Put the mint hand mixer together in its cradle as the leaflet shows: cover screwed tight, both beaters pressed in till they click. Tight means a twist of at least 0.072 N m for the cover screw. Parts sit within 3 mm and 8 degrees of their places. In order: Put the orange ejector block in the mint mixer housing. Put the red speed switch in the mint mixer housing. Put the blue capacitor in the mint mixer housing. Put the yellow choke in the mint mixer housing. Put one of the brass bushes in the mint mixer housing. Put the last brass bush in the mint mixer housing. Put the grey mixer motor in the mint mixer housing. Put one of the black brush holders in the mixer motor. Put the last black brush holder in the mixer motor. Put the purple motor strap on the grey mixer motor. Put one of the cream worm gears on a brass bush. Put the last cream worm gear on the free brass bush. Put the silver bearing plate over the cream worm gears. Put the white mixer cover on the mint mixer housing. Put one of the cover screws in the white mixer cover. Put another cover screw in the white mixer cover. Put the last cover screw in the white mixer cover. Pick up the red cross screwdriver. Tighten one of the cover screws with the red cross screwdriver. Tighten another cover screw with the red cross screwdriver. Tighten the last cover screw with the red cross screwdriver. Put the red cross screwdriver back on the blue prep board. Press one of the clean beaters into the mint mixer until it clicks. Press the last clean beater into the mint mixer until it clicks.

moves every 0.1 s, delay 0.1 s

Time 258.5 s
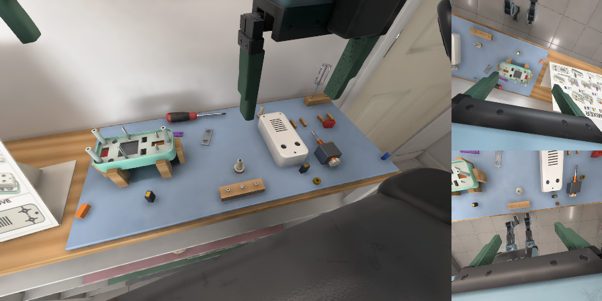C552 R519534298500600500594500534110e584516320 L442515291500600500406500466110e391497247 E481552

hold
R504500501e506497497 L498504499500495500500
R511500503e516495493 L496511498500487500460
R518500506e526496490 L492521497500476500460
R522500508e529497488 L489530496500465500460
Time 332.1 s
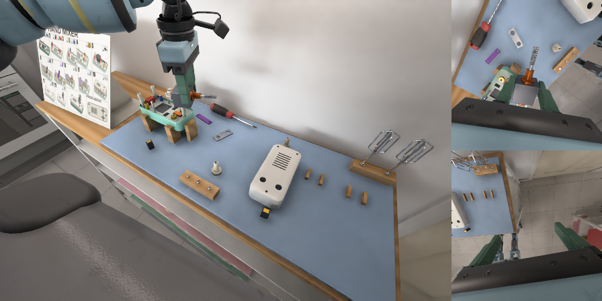C548 R610535266500600500591500459110e631516200 L471558356501600500480501402044e403518320 E525548

L457505538500520500500
L463510532501517500500
L472513525501514501500
L483518515501509501500
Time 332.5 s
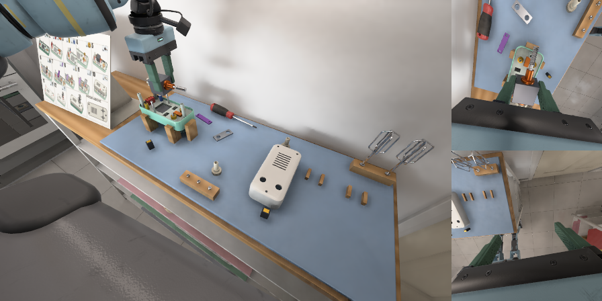C548 R610535266500600500591500459110e631516200 L453562371501600500454501411044e398523319 E525548

L492522508500504500500
L497521503e498504500
L500515500
L501507499
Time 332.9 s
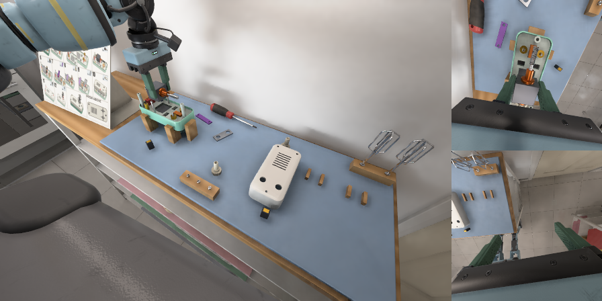C548 R610535266500600500591500459110e631516200 L450570374501600500449500414044e397526319 E525548

hold
hold
hold
L500504500
L500510500501501501500
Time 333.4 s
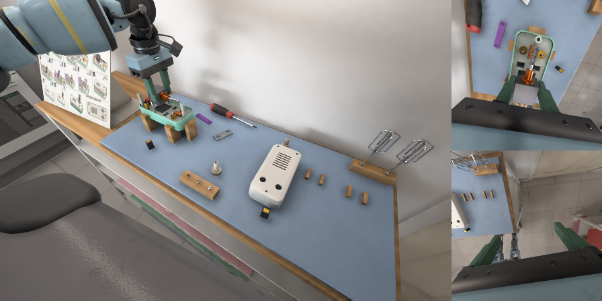C548 R610535266500600500591500459110e631516200 L450572374501600500449500414044e396526319 E525548

L500513500
L500511500500500500500
L499506500
hold
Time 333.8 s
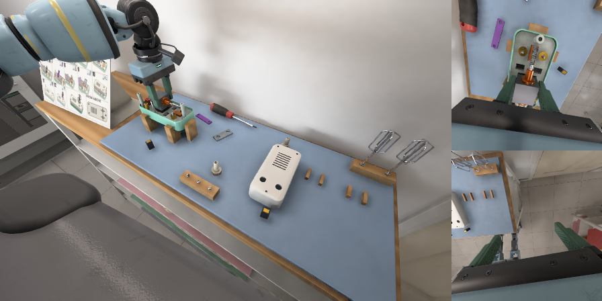C548 R610535266500600500591500459110e631516200 L450577374500600500448500414044e396528319 E525548

hold
hold
L501499499
L501501499
L500503500
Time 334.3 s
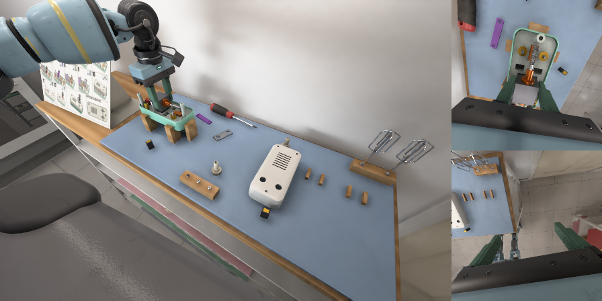C548 R610535266500600500591500459110e631516200 L450578374500600500448501414044e396528319 E525548

L500504500
L500504500
L500503500
L500502500
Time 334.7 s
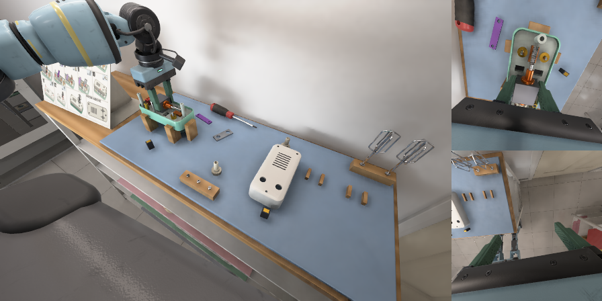C548 R610535266500600500591500459110e631516200 L450580374500600500448500414044e396529319 E525548

hold
hold
L500500499500501500514
L500500499500501500505
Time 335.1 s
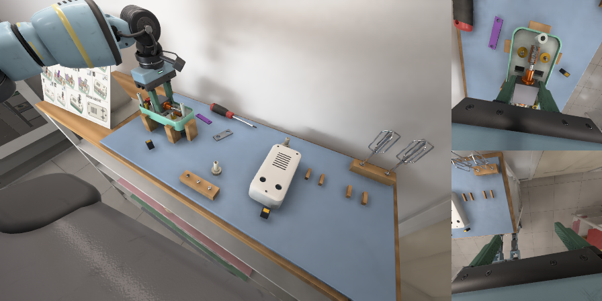C548 R610535266500600500591500459110e631516200 L450580374500600500448501415046e396529319 E525548

hold
hold
L500499500
L500494500
L500487501
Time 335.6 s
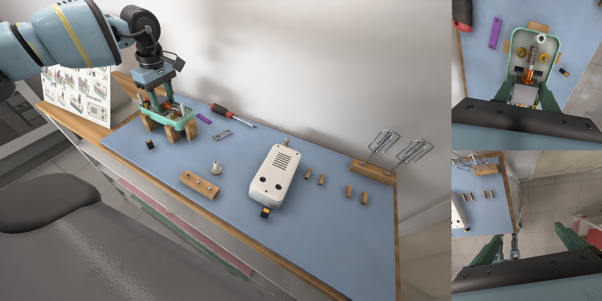C548 R610535266500600500591500459110e631516200 L450580374500600500448500415049e396529319 E525548

L500477500
L502469498
L507471492500499500500
L515478484500499500471
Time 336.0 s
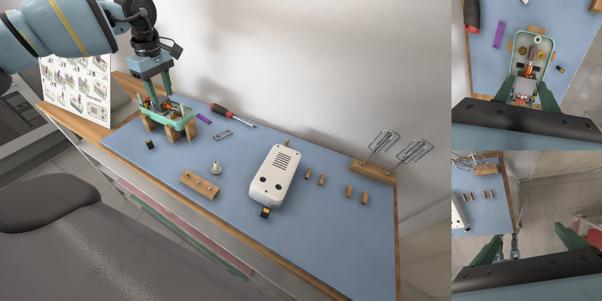C548 R610535266500600500591500459110e631516200 L451569374500600501448501415049e397525319 E525548

L526485471500499500500e503489499
L535489460500498500500e506487500
L541495453499497500500
L543500450499497500500
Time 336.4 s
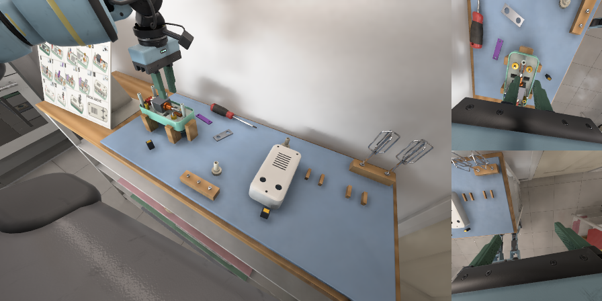C548 R610535266500600500591500459110e631516200 L463564360500600501450501413020e399521319 E525548

L544503450499497500500
L544506450499497500500e522490507
L544508449e528489508
L544510450499498500500e531489508
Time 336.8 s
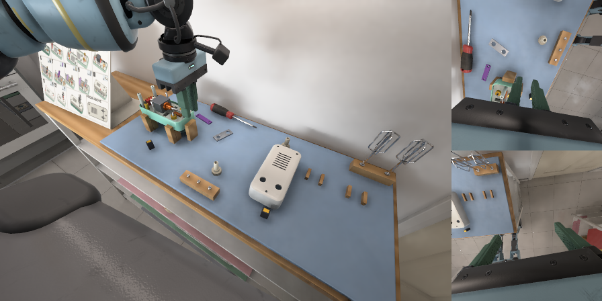C548 R610535266500600500591500459110e631516200 L482565338500600501454500411020e409517322 E525548

L544512451499497499500
L543514451500497499500
L543517451500497499500
L542520452499498500500e551494504
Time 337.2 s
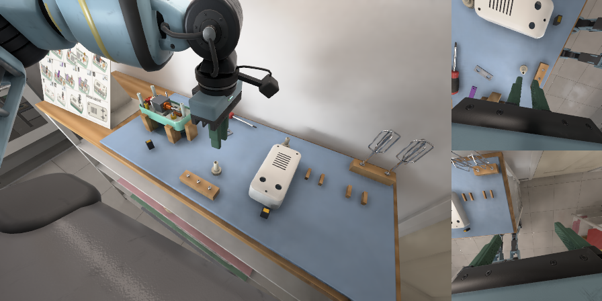C548 R610535266500600500591500459110e631516200 L501571317500600501457501410020e427514326 E525548

L539522456499498500500
L534524461
L525527472499498499500
L516526482
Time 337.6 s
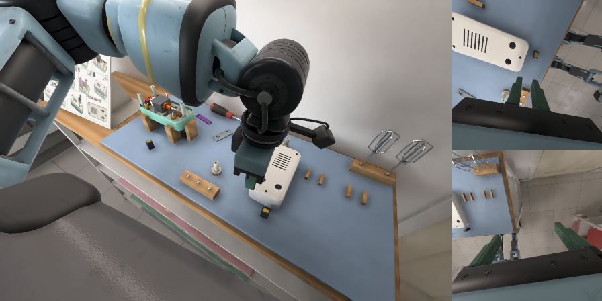C548 R610535266500600500591500459110e631516200 L517581299499600500460500408020e447515326 E525548

L508522491
L502517497
L500510500
hold
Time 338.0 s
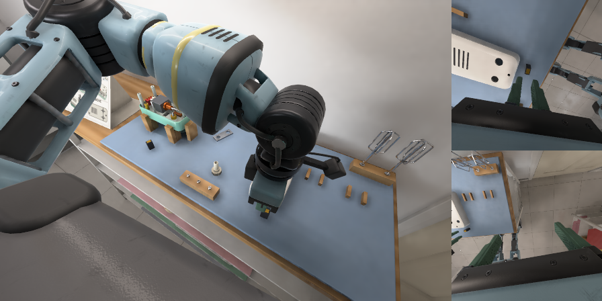C548 R610535266500600500591500459110e631516200 L520590296500600500461500408020e451518327 E525548

hold
hold
L500506500501500500500
L500512500e504503500
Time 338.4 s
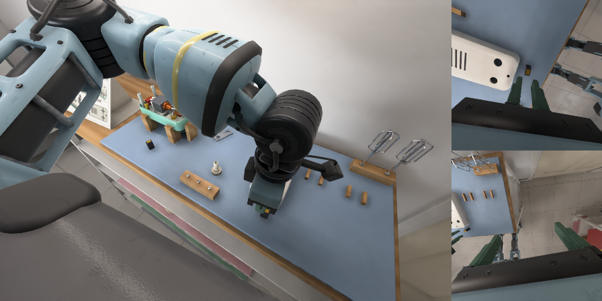C548 R610535266500600500591500459110e631516200 L520591296500600500461500408020e451519327 E525548

L500515500e504503500
L501514500e503504501
L500512500e503506501
L500510500
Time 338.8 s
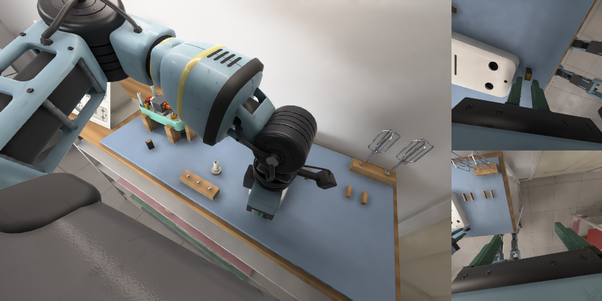C548 R610535266500600500591500459110e631516200 L520597296500600501461501408020e453521327 E525548

L500506500
L500501500
hold
L500500500500500500489
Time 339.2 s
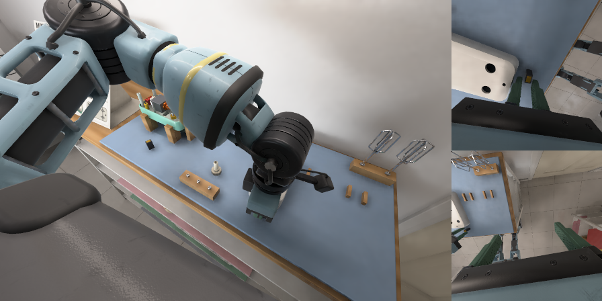C548 R610535266500600500591500459110e631516200 L520598296500600501461501408020e453521327 E525548

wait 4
L500500500500500500497
hold
hold
L500494500
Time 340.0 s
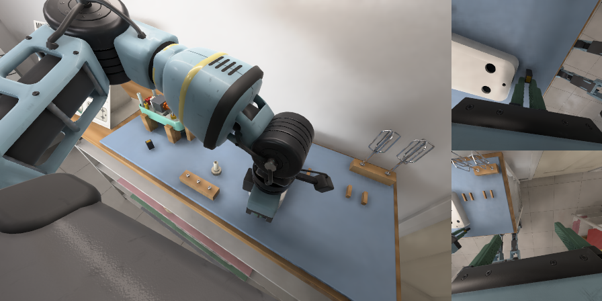C548 R610535266500600500591500459110e631516200 L520598296500600501461501408011e453521327 E525548

L499486501500499500500
L495474505501497500500
L489466511500494500500
L480462521500488500500
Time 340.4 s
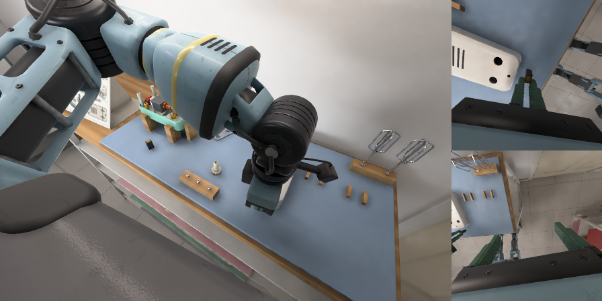C548 R610535266500600500591500459110e631516200 L517588298500600501465501406011e447516327 E525548

L471462530500483500500
L464465536500479500500e448486495
L460470540500476500500e447489492
L458475542500475500500
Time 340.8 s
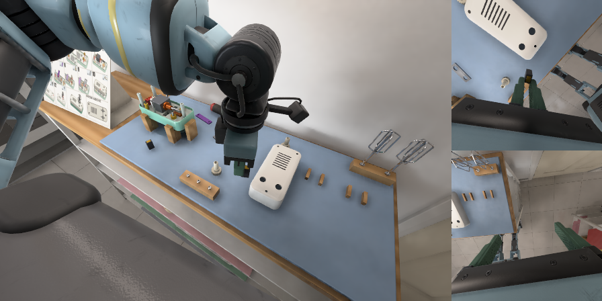C548 R610535266500600500591500459110e631516200 L503573313501600501495501400011e426511324 E525548

L457478544500474500500
L455482546500473501500
L454485546500473501500e461505488
L455488546500473501500e466506488
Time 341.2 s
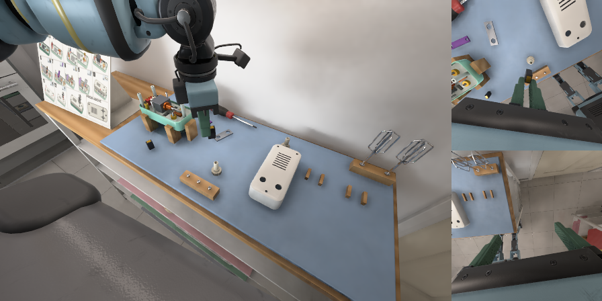C548 R610535266500600500591500459110e631516200 L483564332501600501534500406011e406513320 E525548

L454490547500472501500e471508489
L454495547500472501500e476508490
L455499546500473500500e480509492
L458504543501476501500e485508494
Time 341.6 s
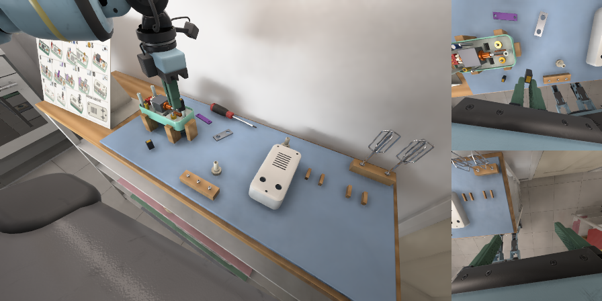C548 R610535266500600500591500459110e631516200 L463561352501600500569499428011e395517315 E525548

L464509537501479501500
L474515527501484501500
L483519518500490501500
L492519509500495501500
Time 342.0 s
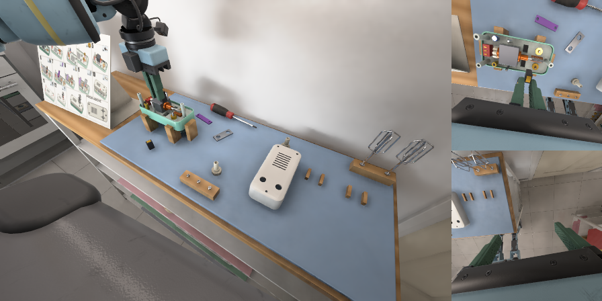C548 R610535266500600500591500459110e631516200 L451567364501600500585499447011e392520314 E525548

L497516503
L500509500501500500500
hold
hold
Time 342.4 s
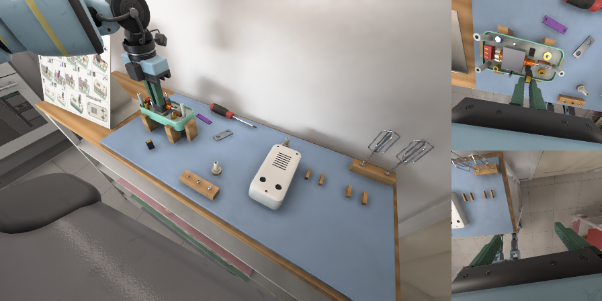C548 R610535266500600500591500459110e631516200 L450572365500600500586500448011e391522315 E525548

hold
L500506501
L500512500
L499515500500499500500
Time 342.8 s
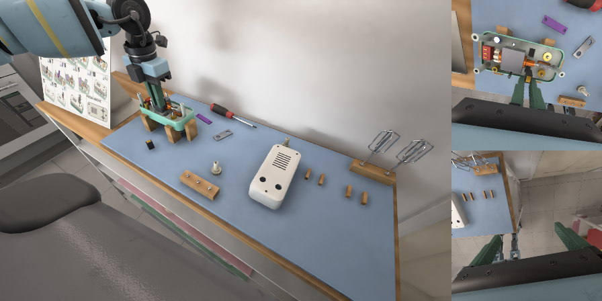C548 R610535266500600500591500459110e631516200 L450574365500600500586500448011e391523315 E525548

L500513500
L500508500
hold
hold
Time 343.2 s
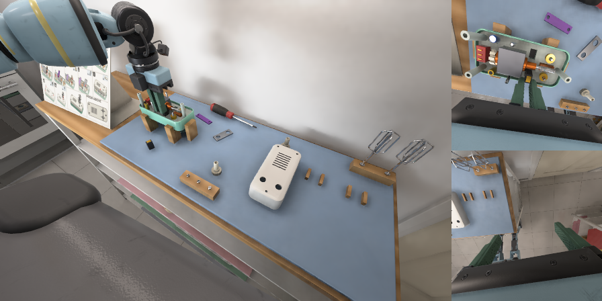C548 R610535266500600500591500459110e631516200 L450578365500600500586500449011e391525315 E525548

hold
L500502500
L500504500500501500500
L499505500
L500505500
L500505500
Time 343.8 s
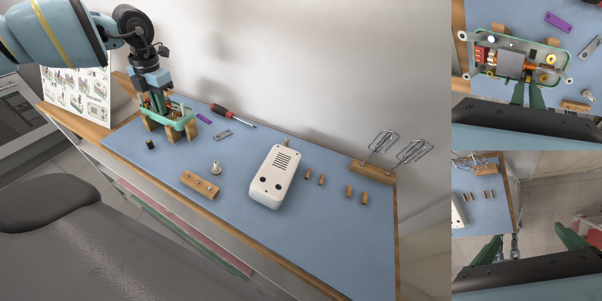C548 R610535266500600500591500459110e631516200 L450579365500600500586500448011e390525315 E525548

L500504500
hold
L500501500
hold
hold
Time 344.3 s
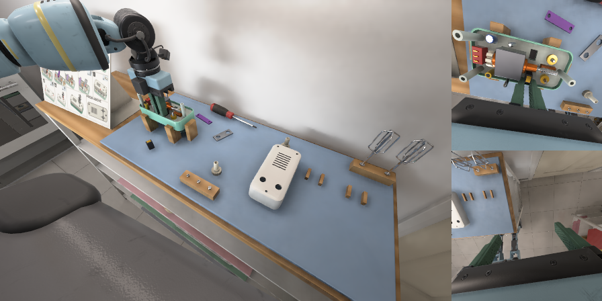C548 R610535266500600500591500459110e631516200 L450580365500600501586500448011e390526315 E525548

L500501500500500500506
hold
hold
hold
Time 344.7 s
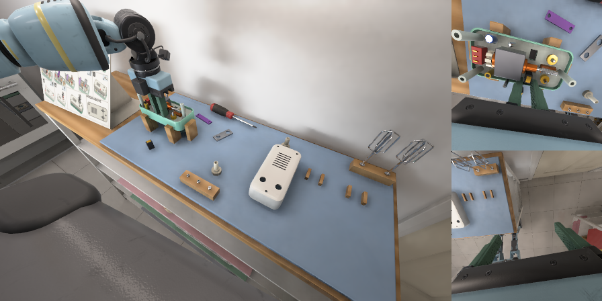C548 R610535266500600500591500459110e631516200 L450581365500600501586500448017e390526315 E525548

L500497500
L500493500
L500486500
L500480500e500490497
L498479496500503500509
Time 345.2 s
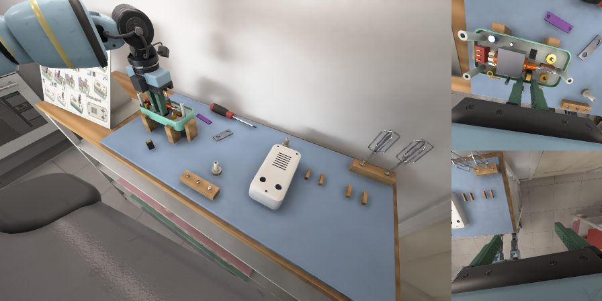C548 R610535266500600500591500459110e631516200 L450576365500600501586500448017e391523314 E525548

L494484489500509500500
L490494482499514500500
L487504477499517500500
L487516477500517500500
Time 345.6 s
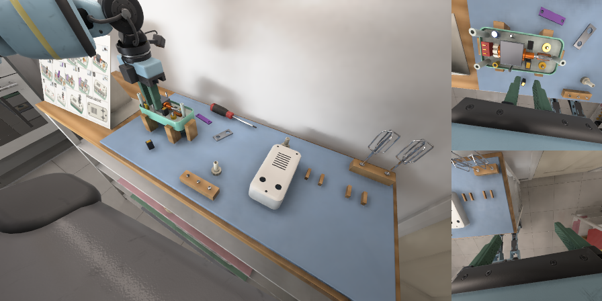C548 R610535266500600500591500459110e631516200 L447572359500600500577500436026e385525310 E525548

L489528480500514500500
L492535485499510500500
L496536491499506500500
L498530497500503500500
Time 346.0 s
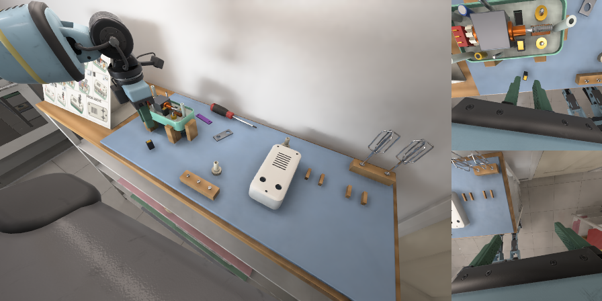C548 R610535266500600500591500459110e631516200 L442584352500600500563500423026e379531307 E525548

L499522499e500502500
L500513499
hold
hold
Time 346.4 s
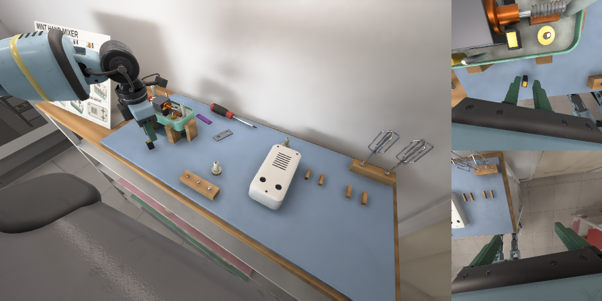C548 R610535266500600500591500459110e631516200 L442592351500600500562500421026e379532307 E525548

hold
L499506501500499500500
L498512502501498500500
L498515502
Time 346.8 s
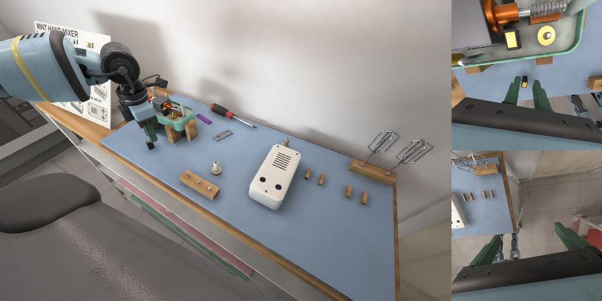C548 R610535266500600500591500459110e631516200 L442594351500600500563500422026e379533307 E525548

L500512501
L500507500
hold
hold
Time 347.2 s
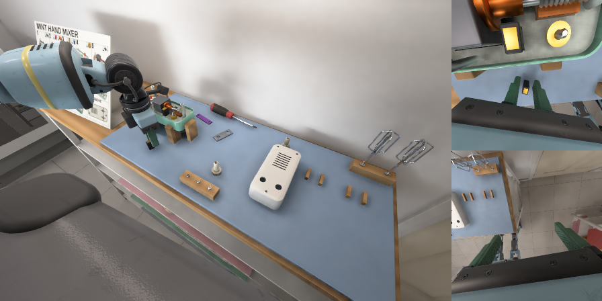C548 R610535266500600500591500459110e631516200 L442598352500600501563501423026e379534307 E525548

L500500500500499500483
hold
hold
hold
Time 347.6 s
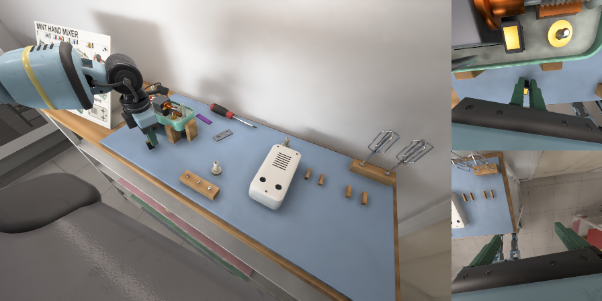C548 R610535266500600500591500459110e631516200 L442598352500600501564501423011e379534307 E525548

hold
L500500500500500500497
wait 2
L500494500
L500487500
L501476502
L502467504500499500500
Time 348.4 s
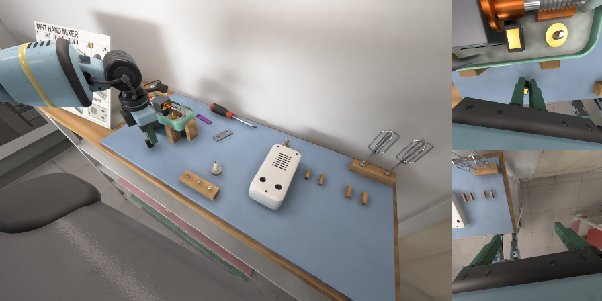C548 R610535266500600500591500459110e631516200 L442594352500600501564501423011e379533307 E525548

L505458509500497500500
L508454514500495500500e514479508
L513456521500493500500
L517462527500491500500
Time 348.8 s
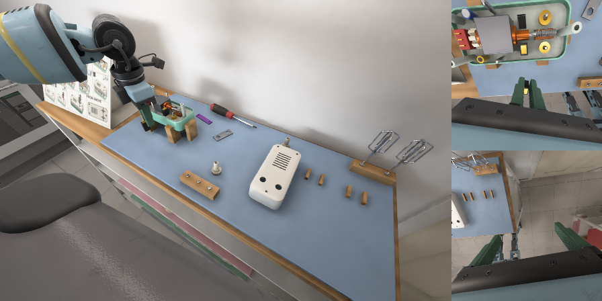C548 R610535266500600500591500459110e631516200 L444576356501600501568500427011e384525310 E525548

L520472533499489501500
L522481537500487501500
L522493536500487500500
L519503531501489500500
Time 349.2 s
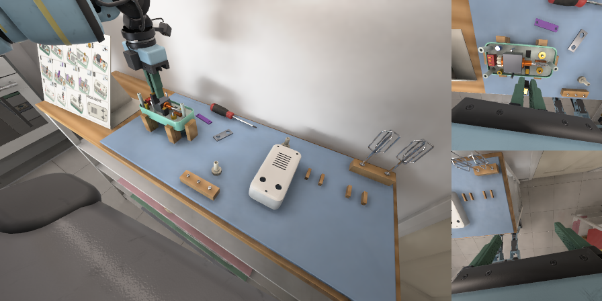C548 R610535266500600500591500459110e631516200 L453564370500600500580500440011e400519318 E525548

L513513522501492500500
L507518514501495500500
L502518506
L501515501
